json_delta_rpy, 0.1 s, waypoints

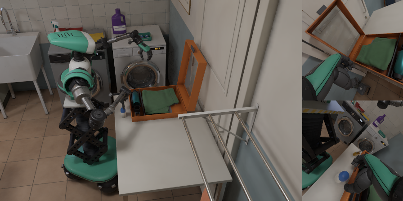R 305 -95 122, 0 0 -100, -16 99 0, 68, tips 15 5 124, 21 88 125, 4 88 125, -13 89 122, -28 91 109. L 515 261 303, 0 -1 -100, -84 54 -1, 31, tips 15 -24 124, 21 -70 125, 4 -70 125, -12 -70 121, -28 -72 109. Base. Camera 370 -1726 1418, 7 78 -62, 99 -10 -1

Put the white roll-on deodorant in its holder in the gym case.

{"right": {"position": {"x": 0.1, "y": -1.1, "z": -14.5}, "rotation": {"roll": 0.4, "pitch": -0.3, "yaw": -0.4}, "grip": 0.70, "thumb": {"thumb_x": 0.1, "thumb_y": 0.0, "thumb_z": 0.0}, "index": {"index_x": 0.0, "index_y": 0.2, "index_z": 0.0}, "middle": {"middle_x": 0.0, "middle_y": 0.2, "middle_z": 0.0}, "ring": {"ring_x": 0.0, "ring_y": 0.2, "ring_z": 0.0}, "little": {"little_x": 0.1, "little_y": -0.7, "little_z": -0.1}}, "left": {"position": {"x": -0.9, "y": -0.2, "z": 0.8}, "rotation": {"roll": -0.3, "pitch": 0.2, "yaw": 0.0}, "grip": 0.32, "thumb": {"thumb_x": 0.1, "thumb_y": 0.1, "thumb_z": 0.0}, "index": {"index_x": 0.0, "index_y": -0.2, "index_z": 0.0}, "middle": {"middle_x": 0.0, "middle_y": -0.2, "middle_z": 0.1}, "ring": {"ring_x": 0.0, "ring_y": -0.1, "ring_z": 0.0}, "little": {"little_x": 0.0, "little_y": -0.2, "little_z": 0.0}}, "base": {"forward": -0.1, "left": 0.1, "turn_left": 0.0}}
